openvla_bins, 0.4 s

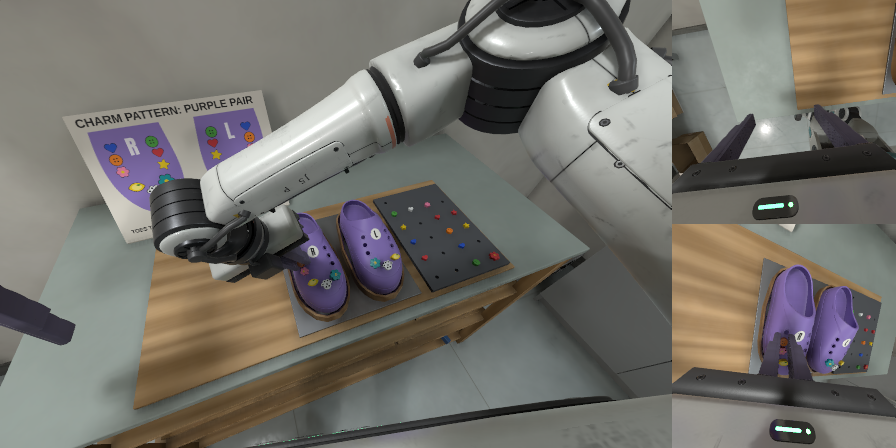R -71 71 476, 26 29 92, 86 -50 -9, 13. L -390 146 287, 0 65 76, 94 -26 22, 110. Base. Head -7 49. Camera 1334, 0 -65 -76

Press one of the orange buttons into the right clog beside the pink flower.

126 125 119 128 128 128 9 128 128 128 128 128 128 219 128 128 128 128 128
